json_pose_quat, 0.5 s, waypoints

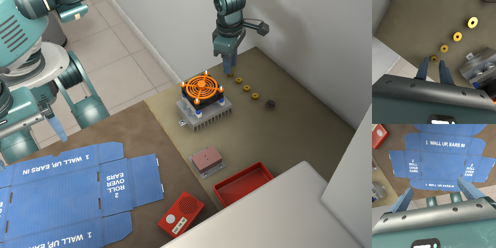R 417 13 988, 0 0 -100, 0 -100 0, 110. L 297 544 821, 1 0 -100, 54 -84 0, 26. Base. Camera 872 147 1459, -57 23 -79, 49 86 -10
{"right": {"position": [0.417, 0.013, 0.988], "rotation": [0.000, 1.000, -0.001, 0.000], "gripper": 0.110}, "left": {"position": [0.297, 0.544, 0.821], "rotation": [0.001, 0.960, 0.279, 0.005], "gripper": 0.026}, "base": [0.000, 0.000, 0.000]}

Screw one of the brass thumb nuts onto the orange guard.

{"left": {"position": [0.297, 0.543, 0.801]}}
